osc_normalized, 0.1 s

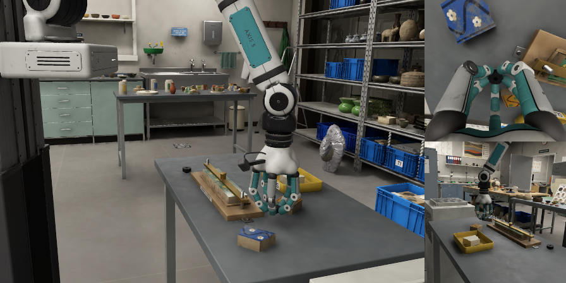R 591 -170 48, 0 0 -100, 37 93 0, 23, tips 0 -19 146, 19 -6 146, 12 16 146, -12 16 146, -18 -5 146. Base. Camera 406 -988 397, 4 97 -23, 100 -4 2

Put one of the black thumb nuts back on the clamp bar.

[-0.033, 0.030, 0.081, 0.000, 0.001, 0.293, 0.89, 0.000, 0.000, 0.000, 0.000, 0.000, 0.000, 0.000, 0.000, 0.000, 0.000, 0.000, 0.000, 0.000, 0.000, 0.000, 0.000, 0.000, 0.000]
